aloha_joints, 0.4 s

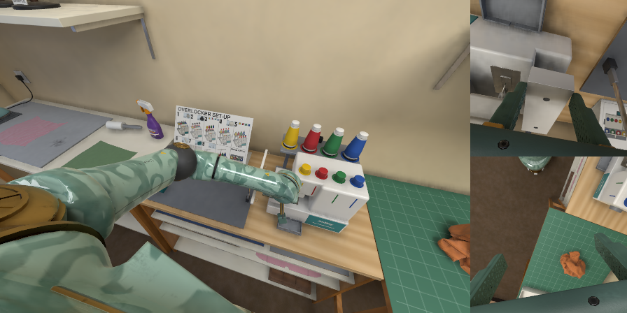R joints 159 55 -119 101 -107 143 -149, 339 -321 659, 1 0 -100, 70 71 0, 110. L joints 62 19 -91 83 59 -87 113, 515 86 143, 44 9 -89, -20 98 0, 54. Torso joints 451. Base. Head 30 45. Camera 104 40 731, 62 35 -70, 50 -87 0
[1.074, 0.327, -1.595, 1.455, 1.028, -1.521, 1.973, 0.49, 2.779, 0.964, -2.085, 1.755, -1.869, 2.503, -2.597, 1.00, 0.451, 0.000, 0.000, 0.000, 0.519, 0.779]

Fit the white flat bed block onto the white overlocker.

[1.059, 0.332, -1.600, 1.444, 0.990, -1.490, 1.969, 0.40, 2.779, 0.964, -2.085, 1.755, -1.869, 2.503, -2.597, 1.00, 0.451, 0.000, 0.000, 0.000, 0.518, 0.778]
